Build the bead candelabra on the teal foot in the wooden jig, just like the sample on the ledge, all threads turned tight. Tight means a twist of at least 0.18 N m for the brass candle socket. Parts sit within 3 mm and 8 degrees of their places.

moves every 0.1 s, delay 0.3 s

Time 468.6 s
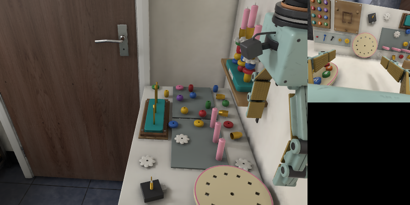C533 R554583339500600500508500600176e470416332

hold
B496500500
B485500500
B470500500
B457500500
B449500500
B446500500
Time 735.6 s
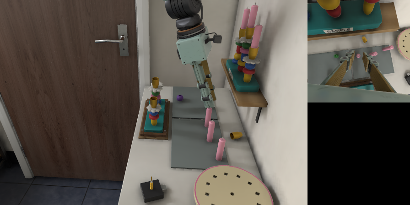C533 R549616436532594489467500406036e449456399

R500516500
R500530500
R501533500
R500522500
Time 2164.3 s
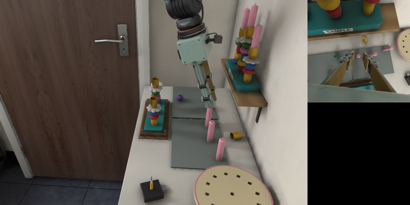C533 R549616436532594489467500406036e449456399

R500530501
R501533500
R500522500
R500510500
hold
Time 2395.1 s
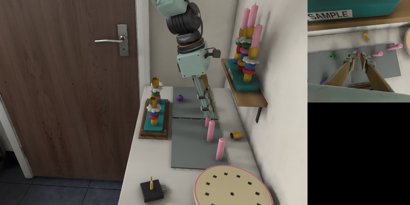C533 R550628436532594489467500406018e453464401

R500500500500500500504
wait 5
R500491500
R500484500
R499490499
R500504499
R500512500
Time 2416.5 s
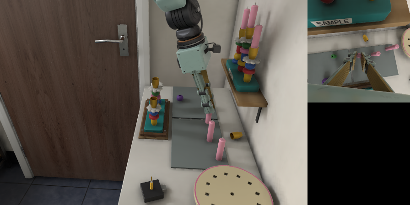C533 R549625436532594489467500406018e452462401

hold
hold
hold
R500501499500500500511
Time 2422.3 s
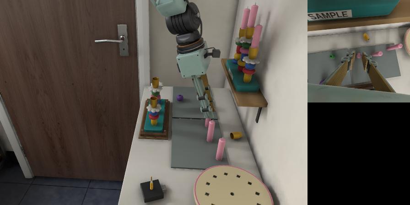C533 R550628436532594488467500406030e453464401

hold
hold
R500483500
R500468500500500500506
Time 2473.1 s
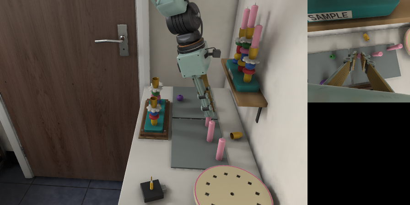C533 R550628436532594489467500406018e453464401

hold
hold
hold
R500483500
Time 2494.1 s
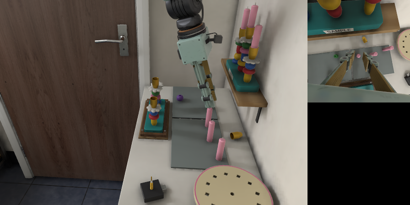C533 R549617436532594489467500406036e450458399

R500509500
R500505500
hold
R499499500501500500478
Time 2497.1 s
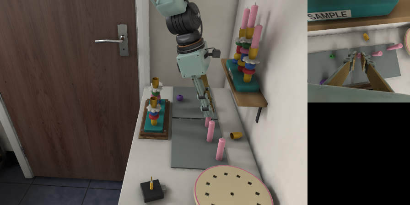C533 R550628436532594489466500406023e453464401

hold
R500483500
R500468500500500500506
R499467500
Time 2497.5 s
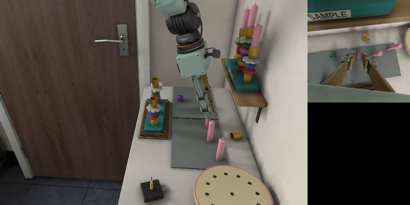C533 R550628436532594489466500406030e453464401

R500481500
R500493500
hold
hold
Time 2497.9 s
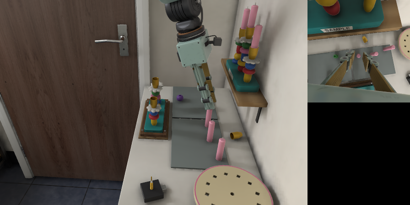C533 R549617436532594489466501406036e449457399

hold
hold
hold
R501515500
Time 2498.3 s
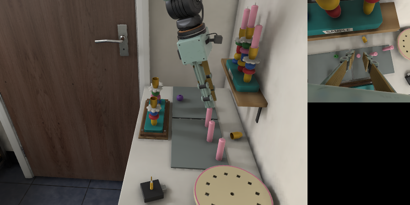C533 R549616436532594489466500406036e449456399

R501530500
R501533500
R500522500
R500509500
R500505500
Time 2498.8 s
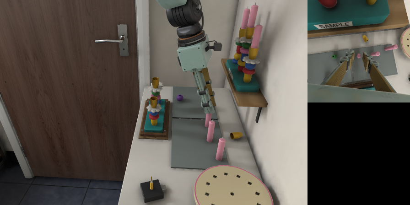C533 R550626436532594488466500406036e452462401

hold
R499499500500499500478
hold
R500500500500500500500
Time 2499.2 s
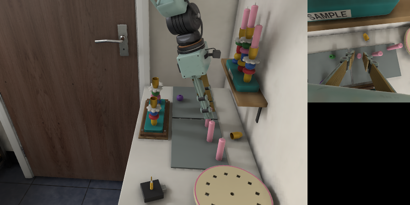C533 R550628436532594489466500406036e453464401

hold
hold
hold
R500501500500500500493
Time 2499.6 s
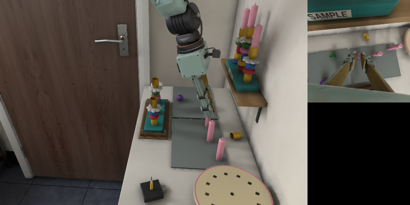C533 R550628436532594489467500406019e453464401

R500501500500500500504
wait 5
R500491500
R500484500
R500490500
R501504500
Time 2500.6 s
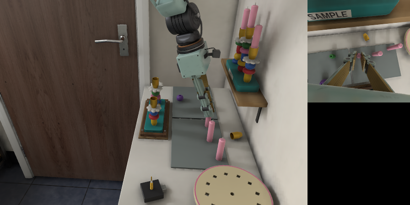C533 R550627436533594489467500406018e452463401

R501512500
R500509500
R500506500
hold
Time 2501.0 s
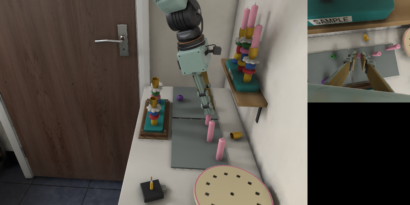C533 R550626436532594489467500406018e452463401

hold
R500500500500500500511
hold
hold
hold
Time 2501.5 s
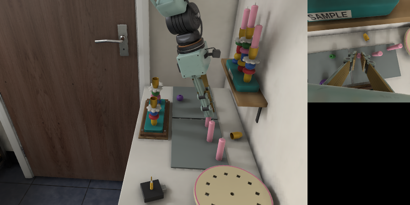C533 R550628436532594489467500406018e453464401

hold
hold
hold
R500483500
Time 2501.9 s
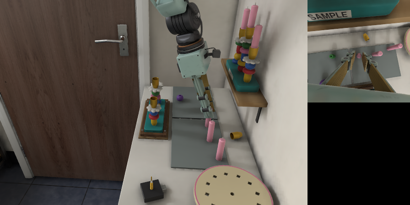C533 R550628436532594489467500406030e453464401

R499468500500500500506
R498467500
R500481500
R500493500
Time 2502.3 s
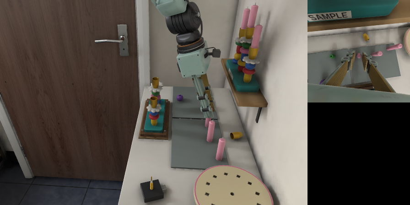C533 R550621436533594489467501406030e451459400

hold
hold
hold
hold
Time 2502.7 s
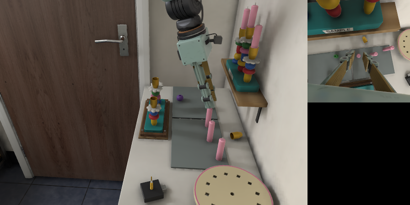C533 R549616436532594489467500406036e449456399

hold
R501515500
R501530500
R501533500
R500522499
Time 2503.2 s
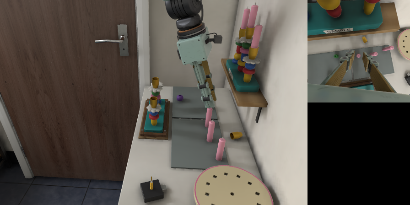C533 R549616436532594489467500406036e449458399

R500509500
hold
hold
R500500500500500500478
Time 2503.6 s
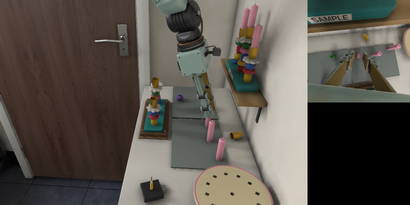C533 R550627436532594489467500406036e453464401

hold
hold
hold
hold
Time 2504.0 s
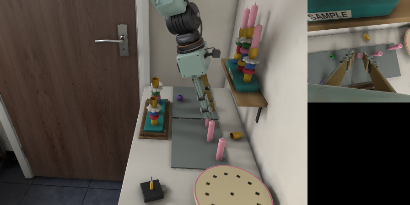C533 R550628436532594489467500406036e453464401

hold
hold
R500500500500500500493
R500500500500500500504
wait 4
R500491500
R500484500
R499489500
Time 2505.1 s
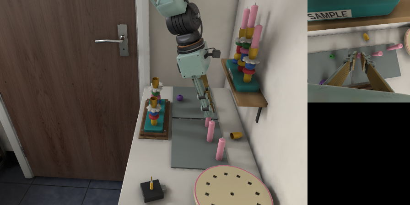C533 R550628436532594489467500406018e453464401

R500504500
R501512500
R500510500
R500506500
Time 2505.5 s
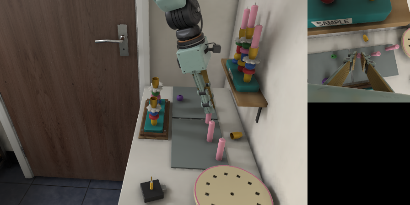C533 R549624436532594489467500406018e452462401

hold
hold
hold
R500500500500500500511
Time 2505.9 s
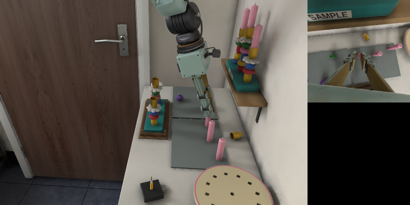C533 R550628436532594489467500406018e453464401

hold
hold
hold
hold
hold
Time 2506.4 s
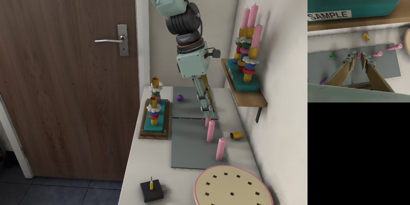C533 R550628436532594489467500406030e453464401

hold
hold
hold
hold
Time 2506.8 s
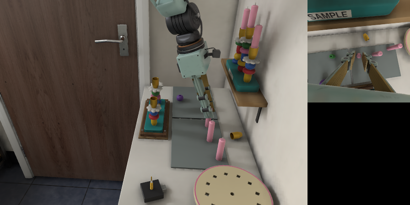C533 R550628436532594489467500406030e453464401

hold
hold
hold
hold
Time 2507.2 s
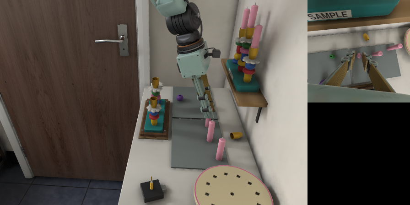C533 R550628436532594489467500406030e453464401

hold
R500483500
R500467500500500500506
R499466500
R500480500
R500494500
hold
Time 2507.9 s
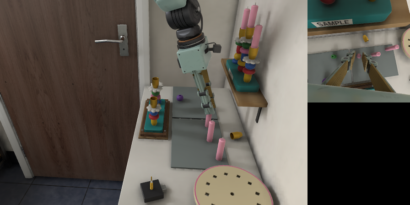C533 R550619436533594489467501406030e449457399

R500500500
hold
hold
hold
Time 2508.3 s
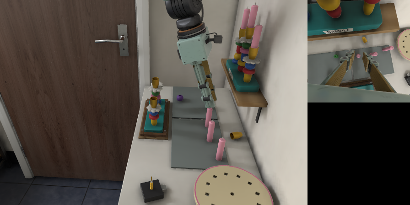C533 R549616436532594489467500406036e449456399

R500516500
R500530500
R501533500
R500522500
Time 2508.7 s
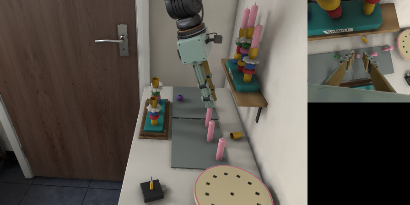C533 R549616436532594489467500406036e450458399

R500510500
hold
hold
R500499500500500500478
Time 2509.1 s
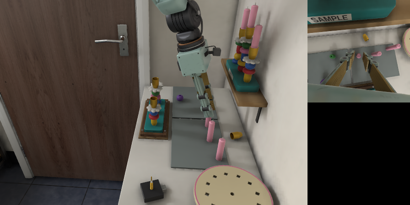C533 R550628436532594489467500406036e453464401

hold
hold
hold
hold
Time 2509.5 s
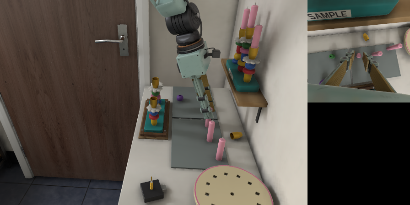C533 R550628436532594489467500406036e453464401

hold
hold
R500500500500500500493
R500500500500500500504
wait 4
R500491500
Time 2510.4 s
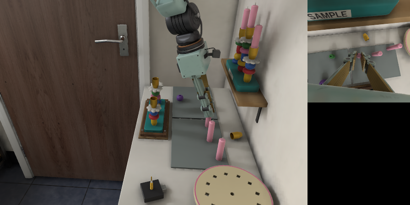C533 R550628436532594489467500406018e453464401

R500484500
R499490500
R500504501
R501512501
R500510500
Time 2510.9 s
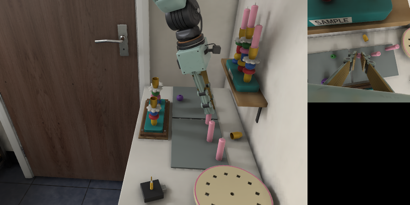C533 R549624436532594489467500406018e451461400

R500506500
hold
hold
hold
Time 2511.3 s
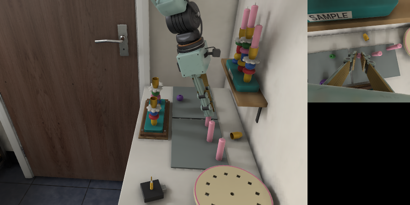C533 R550628436532594488467500406018e453464401

R500501500500500500511
hold
R500500500
hold
hold
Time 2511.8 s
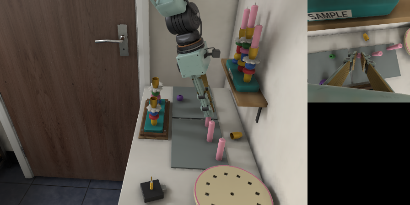C533 R550628436532594489467500406025e453464401

hold
hold
hold
R500483500
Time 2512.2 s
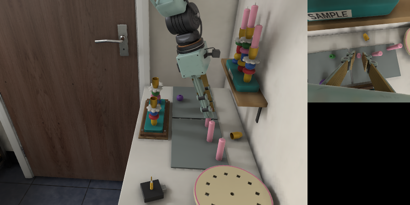C533 R550628436532594489467500406030e453464401

R500468500500500500506
R499467500
R500481500
R500493500
hold
